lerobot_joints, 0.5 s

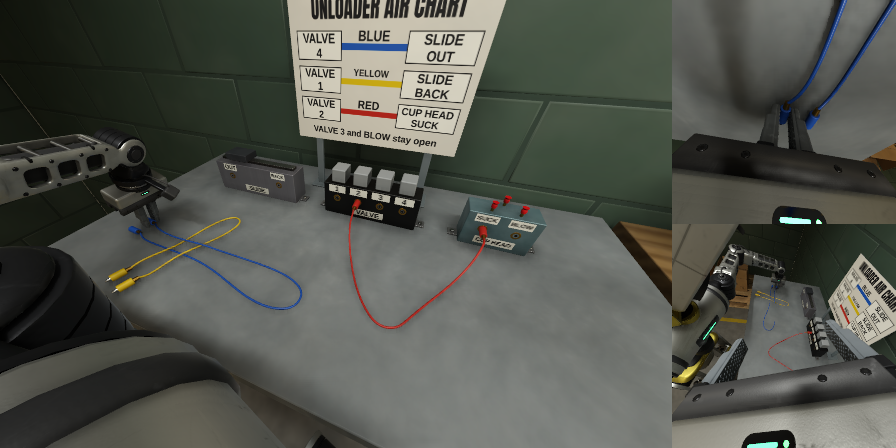R joints 105 42 -41 90 -43 88 -43, 335 -103 482, -7 89 -45, 87 28 41, 110. L joints 87 107 -96 84 74 -77 80, 221 709 15, -5 31 -95, -98 -18 0, 13. Torso joints 363. Base. Head 35 39. Camera 110 49 387, 63 45 -63, 58 -82 0
{"right_j1.pos": 105.2, "right_j2.pos": 42.4, "right_j3.pos": -41.1, "right_j4.pos": 89.6, "right_j5.pos": -42.8, "right_j6.pos": 88.4, "right_j7.pos": -43.5, "right_grip.pos": 100, "left_j1.pos": 86.7, "left_j2.pos": 107.4, "left_j3.pos": -96.2, "left_j4.pos": 84.0, "left_j5.pos": 73.9, "left_j6.pos": -77.0, "left_j7.pos": 80.2, "left_grip.pos": 12, "t1.pos": 362.7, "forward.pos": 0.0, "left.pos": 0.0, "turn_left.pos": 0.0, "pan.pos": 35.3, "tilt.pos": 39.3}

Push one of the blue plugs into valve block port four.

{"right_j1.pos": 105.3, "right_j2.pos": 42.3, "right_j3.pos": -41.2, "right_j4.pos": 89.4, "right_j5.pos": -42.8, "right_j6.pos": 88.5, "right_j7.pos": -43.5, "right_grip.pos": 100, "left_j1.pos": 89.5, "left_j2.pos": 109.3, "left_j3.pos": -85.2, "left_j4.pos": 93.4, "left_j5.pos": 72.9, "left_j6.pos": -89.6, "left_j7.pos": 75.9, "left_grip.pos": 0, "t1.pos": 362.2, "forward.pos": 0.1, "left.pos": 0.0, "turn_left.pos": 0.0, "pan.pos": 35.3, "tilt.pos": 39.3}
